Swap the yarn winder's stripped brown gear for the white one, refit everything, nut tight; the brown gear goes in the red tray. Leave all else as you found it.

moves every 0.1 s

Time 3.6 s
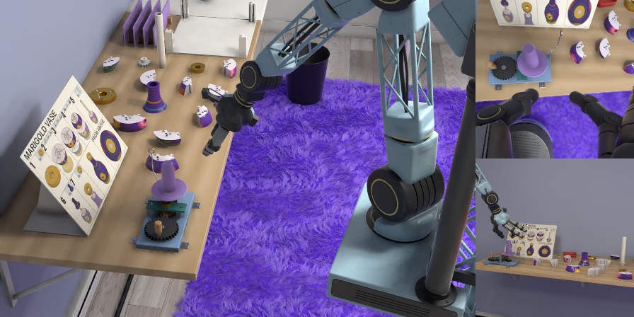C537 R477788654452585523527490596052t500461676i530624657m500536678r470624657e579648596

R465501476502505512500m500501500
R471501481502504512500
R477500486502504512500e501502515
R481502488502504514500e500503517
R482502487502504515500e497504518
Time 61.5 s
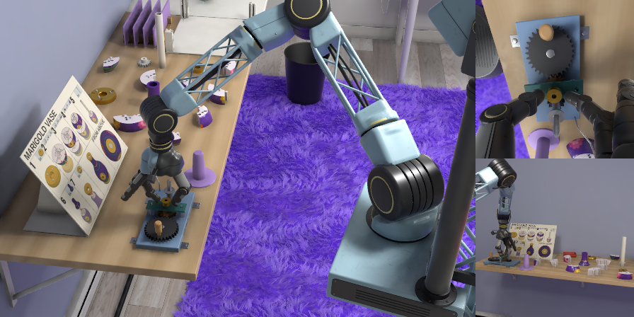C537 R446826638500600500407500538032t500471676i530611668m500526678r470613667e543702668

R501501500500544500500t500502500i500515487m500498500r500513489e497482484
R501500500500537500500t500504500i500512490m500496500
R500501500500526500500
R500501500500513500500t500504500m500496500
Rt500504500m500496500
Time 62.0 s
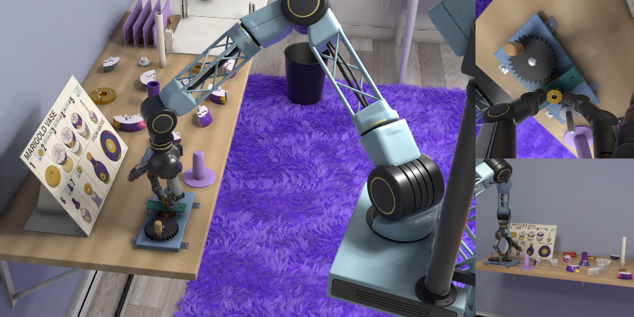C537 R446826638500600500436500577024t500475676i530625657m500522678r470624657e541695662

Rt500499500m500496500
Rt500502499m500496499r500500501
R500501500500499500500t500507498i500496503m500489496r500497503
R500501500500485500500t500512496i500492507m500483493r500493506e505506508
R500501500500466500500t500512496i500493506m500483493r500493506
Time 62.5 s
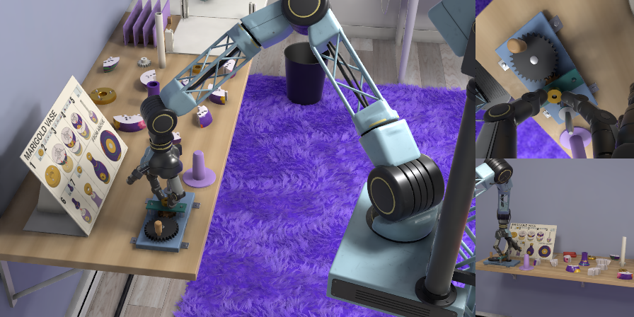C537 R446826638500600500426500567021t500476675i530620661m500520677r470620661e541696663

R500501500500454500500t500512496i500492506m500482493r500492506e508517519
R500500500500452500500i500492506r500492506
R500501500500452500500i500492506r500492506e507518518
R500500500500452500500i500492505r500492505
R500500500500454500500i500494504r500492505e506518515
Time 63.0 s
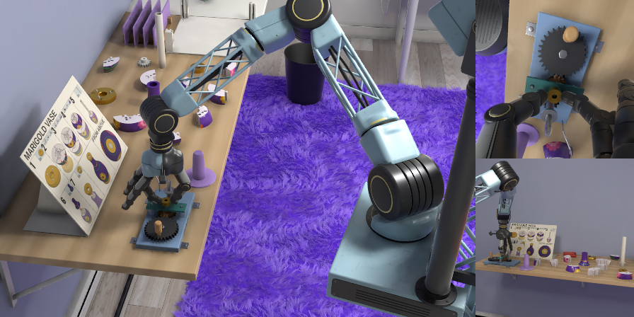C537 R446826638500600500401500489020t500477675i530607671m500520677r470608670e544706672

R500501500500458500500r500492505
R500501500500464500500t500508498i500498501m500487496r500495503e504515511
R500500500500476500500t500502499i500500499m500496499r500502499
R500501500500488500500t500499500i500502499m500501500r500505497
R500501500500499500500
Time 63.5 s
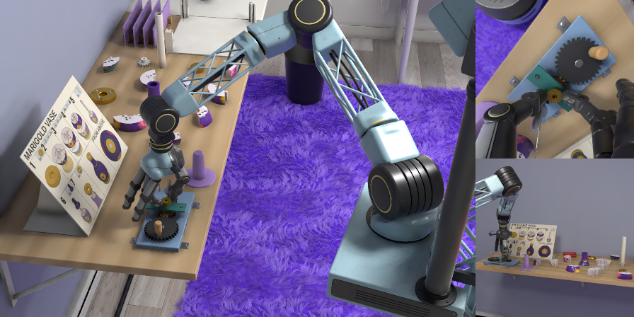C537 R446826638500600500415500447024t500475676i530608670m500522678r470606671e546712677

R500501500500508500500t500499500i500501500
R500501500500524500500t500499500m500500499e499489493
R500501500500538500500t500496500m500503500
R500501500500546500500m500504500e497480485
R500501500500548500500i500501499m500503500
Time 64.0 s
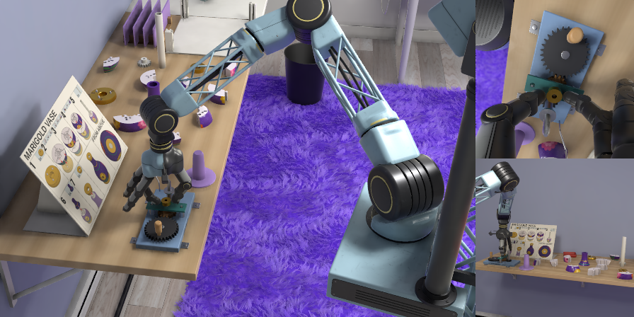C537 R446826638500600500400500499030t500472676i530607671m500525678r470608670e544707673

R500501500500548500500i500505496m500502500r500506496e497480484
R500500500500547500500i500510492r500511492
R501501499500546500500t500501500i500518485m500500501r500516488e497481484
R500501500500540500500t500504500m500496500
R500501500500531500500
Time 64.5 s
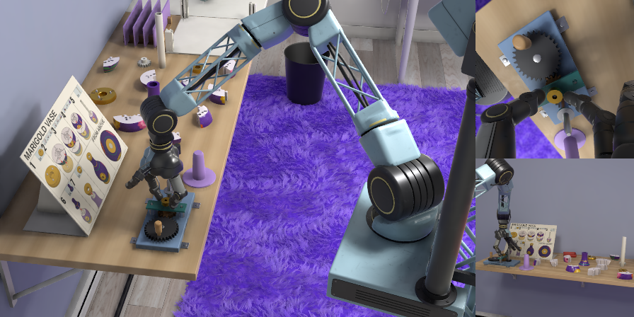C537 R446826638500600500428500569028t500473676i530617663m500524678r470624658e541698664

R500500501500518500500t500504500m500495500
Rt500499500m500495500
R500501500t500501500m500499500
R500501500500497500500t500505499i500505496m500494498r500499500
R500501499500482500500t500510497i500501499m500488495r500496504e505507509
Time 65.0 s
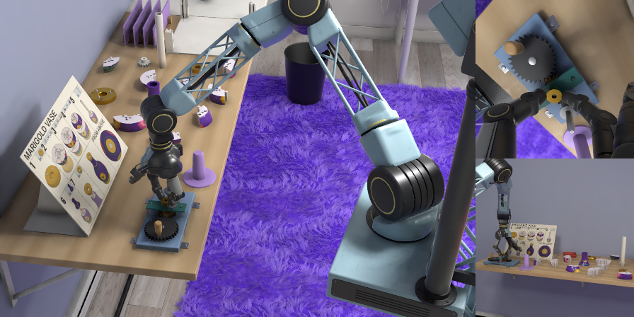C537 R446826638500600500433500575024t500474676i530620661m500522678r470622660e541696662

R500501499500465500500t500513496i500496503m500482493r500492506
R500501500500454500500i500493506r500492506e508517519
R500501500500452500500t500512496i500494504m500482493r500492506
R500501500500452500500i500496503r500492505e507519518
R500501500500452500500i500496503r500492505
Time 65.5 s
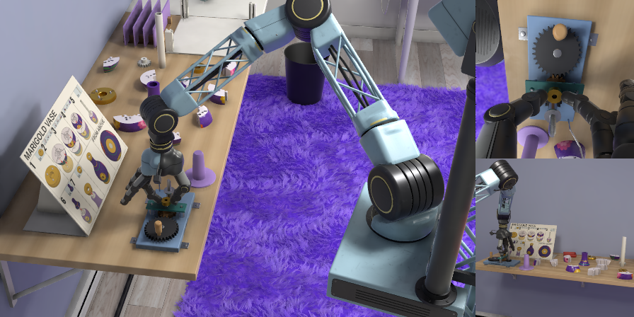C537 R446826637500600500400500504021t500476675i530611668m500521677r470609669e544704671

R500501500500453500500i500495503m500482493r500492505e506519516
R500501500500455500500i500498501r500492505
R500501500500462500500
R500500500500478500500i500497502
R500498500500492500500e502503503
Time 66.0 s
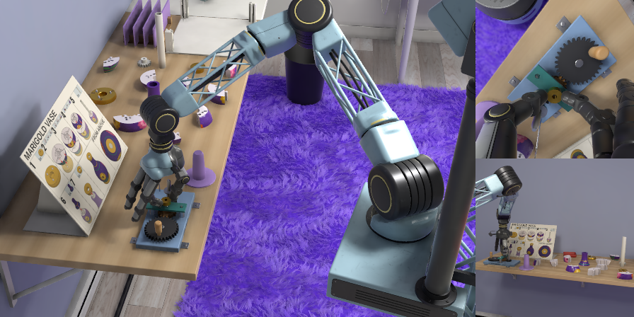C537 R446825638499600500416500446021t500476675i530606671m500521677r470600674e546712677

hold
hold
hold
hold
R500493500
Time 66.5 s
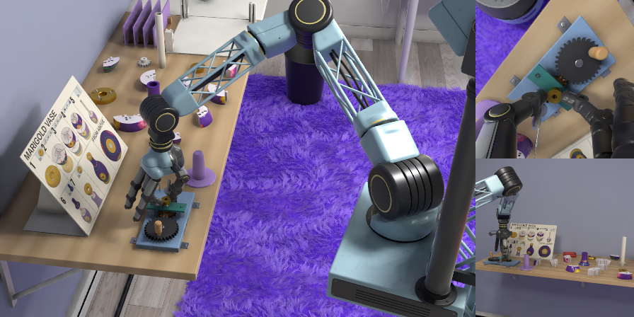C537 R446825638500600500416500446021t500476675i530604673m500521677r470600675e546712677

R499485500
R497478498
R493480496
R478487488500499499500e484500491
R464498480500498499500e467511488
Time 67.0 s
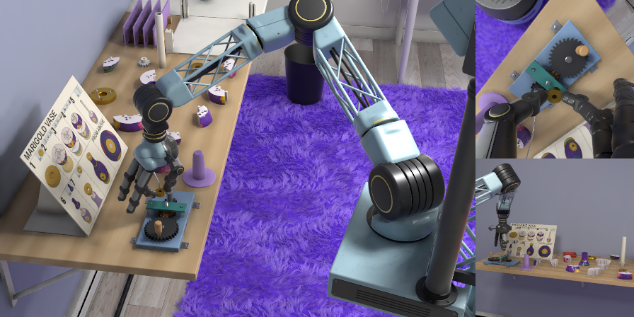C537 R443816636499600500416500446021t500476675i530604673m500521677r470600675e545709674

R452509474e455518484
R450514473500498500500e452520480
R450517472500497501500e451523478
R450521473e453525477
R452526474501498501500e455527476
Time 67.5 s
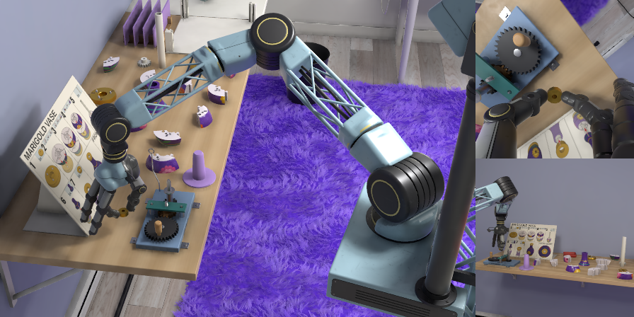C537 R416824621501600500418500443021t500476675i530604673m500521677r470600675e521721665

R455531476500498501500e458530476
R466535482500498501500e468527481
R479534489e479522488
R491527495e490513495
R497519499t500509497m500486495e497507500
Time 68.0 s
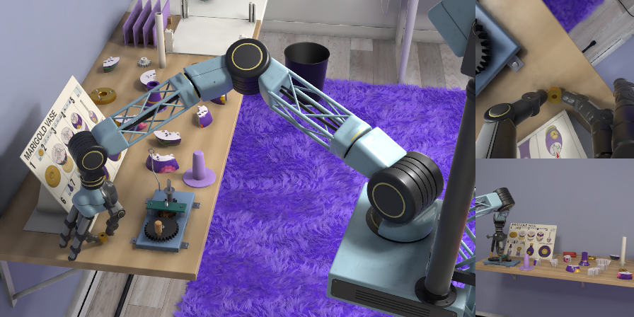C537 R403838614501600500419500441021t500476675i530604673m500521677r470600675e505734657

R500510500t500503499m500495499e500502501
R501506500t500499500m500501500e501500501
R500502500e502498501
Rt500499500
Rt500499500m500501500
Rt500497500m500503500
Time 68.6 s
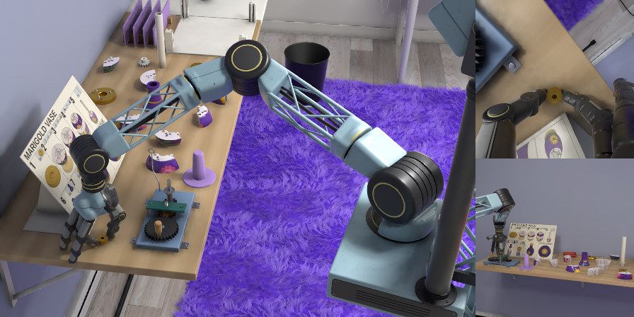C537 R403840614500600500419500441026t500474676i530604673m500523678r470600675e505735657

Rt500494500i500507495m500506500r500508495
Ri500511493r500514491
Rt500497500i500512492r500515490
R500498500t500498500i500512491m500502500r500515489
R500493500t500496500m500505500r500511491
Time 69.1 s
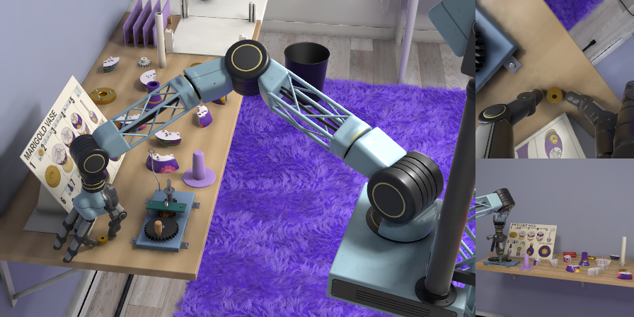C537 R403840614500600500419500441038t500468676i530618663m500529678r470618662e505735657

R501484501t500492500i500505495m500508500r500508494
R503475502500501500500t500490500i500505495m500511500
R508469505500504500500t500489500m500511500r500502498e513478504
R517466509500509500500t500488500i500505496m500511500e520474508
R525469513500513500500t500488500m500511500e526471511
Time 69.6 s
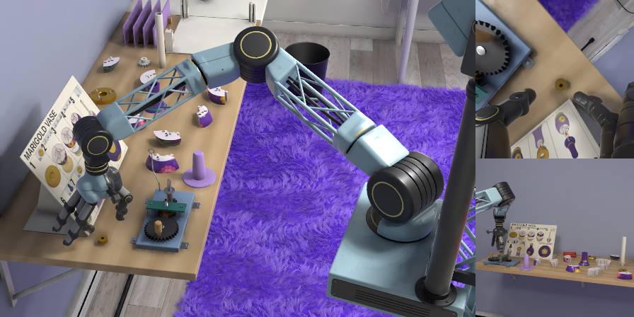C537 R408826617499600500415499448067t500454676i530620661m500545678r470624657e510727658

R529475516500515500500t500487500i500505496m500512500e529470512
R530481516500516499500t500488500m500512500e529473512
R530487517500516499500t500488500i500502498m500512500
R530491517500516499500t500488500m500511500
R531493517500516499500t500488500m500511500
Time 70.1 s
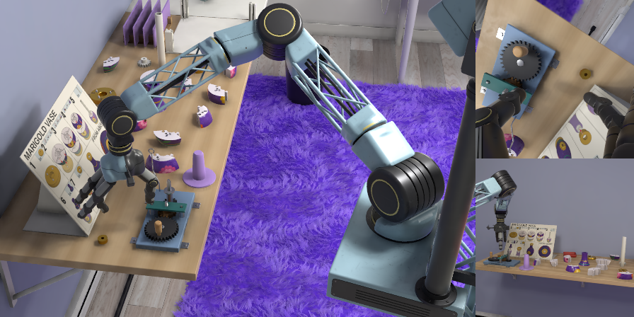C537 R423817625499600500404499473103t500436676i530624657m500563678r470624657e525713664

R531495517500516499500t500488500m500511500e529481509
R531497516499516500500t500491500m500508500
R530501516499516500500
R530503516500516499500
R529508516500515499500
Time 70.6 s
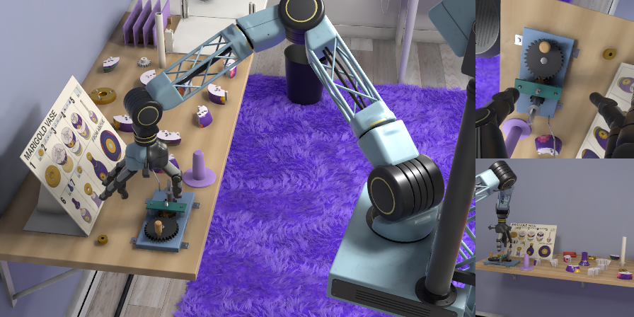C537 R438817633500600501400500501122t500427676i530625657m500572678r470624657e539704667

R529513516500515499500e522491507
R523516512499512500500
R513516507499507500500
R505512502
hold
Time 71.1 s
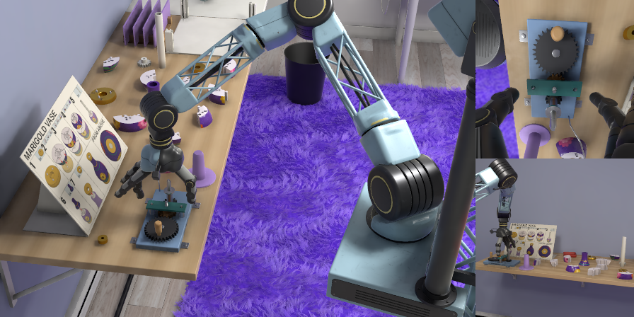C537 R446823638500600500401500515123t500426676i530625657m500572678r470624657e545703670

hold
hold
R500506500
R500512501501500500500
R501517500
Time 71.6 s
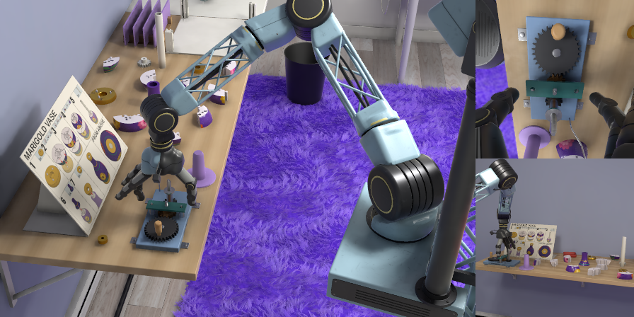C537 R446826638500600500401500515123t500426676i530625657m500572678r470624657e544703670

R500517500t500503500m500499500
R500515500t500506500m500496500
R500511500500500500500t500509500m500492500e498506503
R500506499t500510500m500490500
Rm500490500
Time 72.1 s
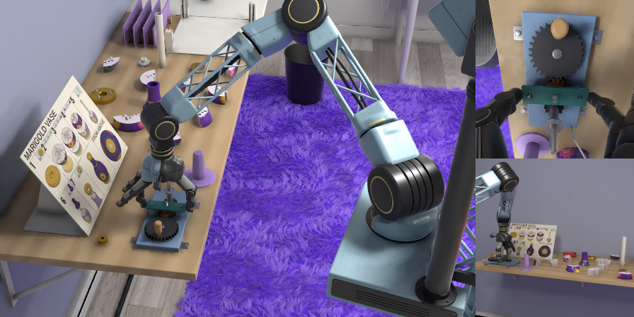C537 R446831638500600500401500515108t500434676i530625657m500566678r470624657e542707671

Rt500497500m500497500
Rt500502501i500495504m500487501r500496504
Rt500510501i500493506m500479500r500493506
Rt500514501i500492506m500477500r500493506
Rt500517500i500492506m500475499r500492506
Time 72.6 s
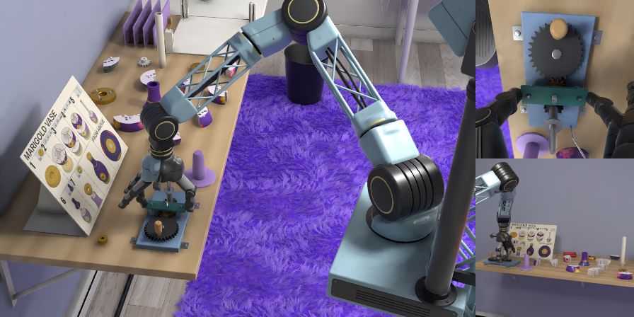C537 R446831638500600500401500515106t500433676i530617663m500563678r470618663e542707671

Ri500492506r500492506
Ri500492505r500492505
R500498500i500492505m500474499r500492505
R500491500i500492505r500492505
R500483500i500492505r500492505
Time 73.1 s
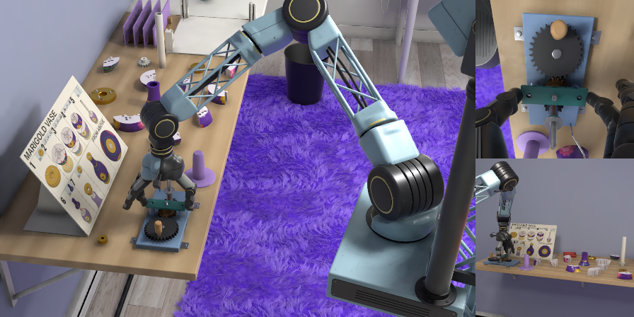C537 R446829638500600500401500515106t500434676i530605671m500563678r470605671e542706671

R500477500i500492505r500492505
R493478497500496500500i500493503r500493503
R482482490500490500500e492501496
R471488484500485499500i500497501r500497501e480511496
R466492482500483499500i500498501r500497501e474514494
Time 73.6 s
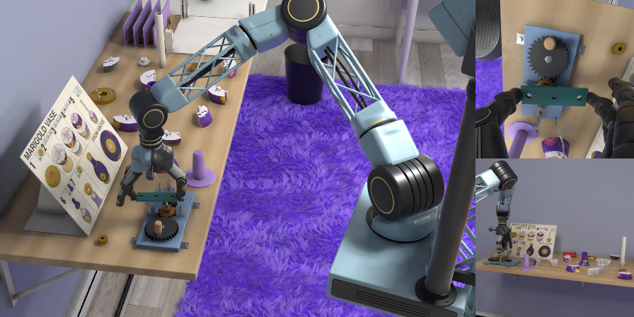C537 R438819633500600500400500501106t500434676i530596676m500563678r470596675e540704669

R464494481500482500500e471515491
R464497481500482500500e471516491
R464500481500481500500e470517489
R464502480500481500500e470517488
R464503480500481501500e470518487
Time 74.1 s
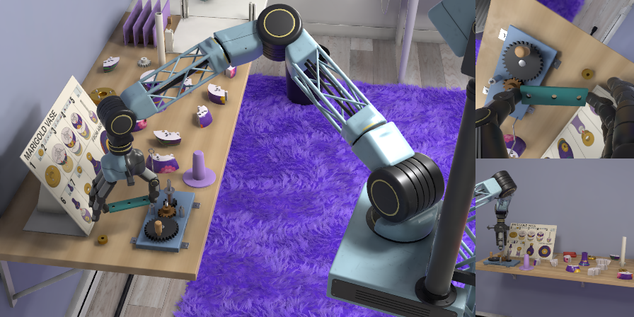C537 R420818624501600500405501468106t500433676i530595676m500563678r470594676e525714664

R464505480500482501500e470519486
R465510481501482501500e470521484
R465515481501482501500e469523483
R472518484500486501500
R482518490500491501500
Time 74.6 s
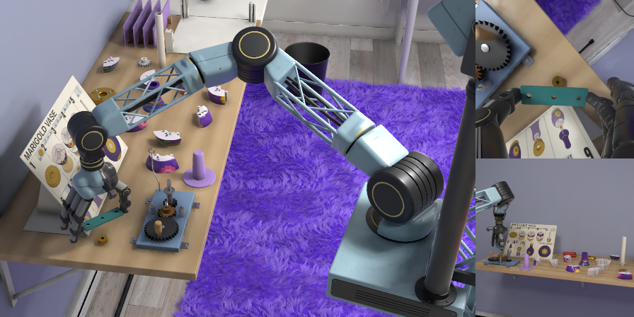C537 R405823615501600500417501444106t500433676i530595676m500563678r470594676e509726657

R493514496
hold
hold
hold
hold
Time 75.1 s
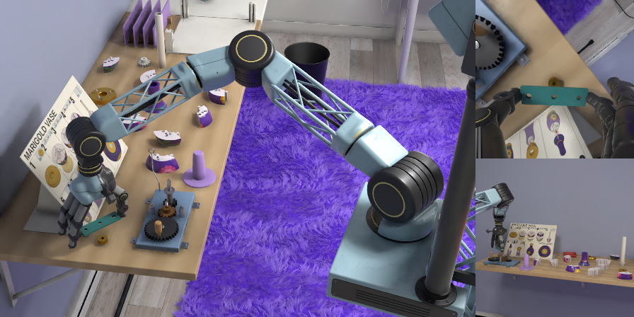C537 R403827614500600500419500441106t500433676i530595676m500563678r470594676e507728656

R500506501
R501512501501499501500
R501519500
R501522500501500501500e499509503
R500521500
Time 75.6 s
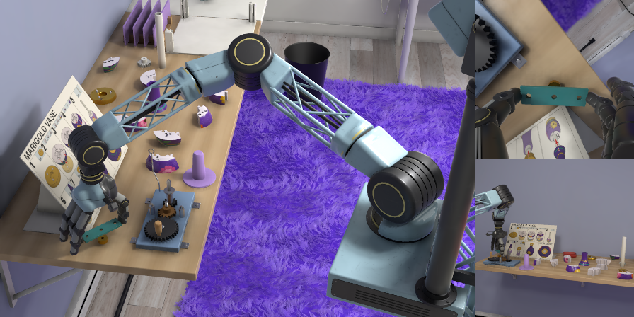C537 R403834615499600502419500441106t500433676i530595676m500563678r470594676e506730656

R500519500
R500513499
R500510500t500512501m500481500
R500506501t500504500m500494500
R501504500t500499500m500501500
